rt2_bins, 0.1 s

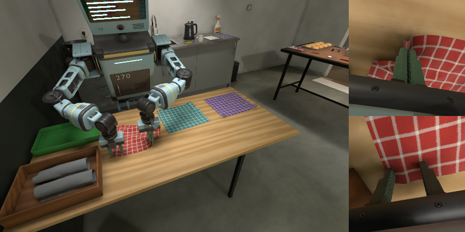R 551 -180 14, -4 1 -100, 9 100 0, 43. L 551 10 44, 4 -1 -100, -5 -100 1, 2. Base. Camera 1232 -75 681, -77 26 -59, 34 94 -4

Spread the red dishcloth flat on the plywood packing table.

0 128 128 128 128 128 128 170 128 128 128 128 128 128 253 128 128 128
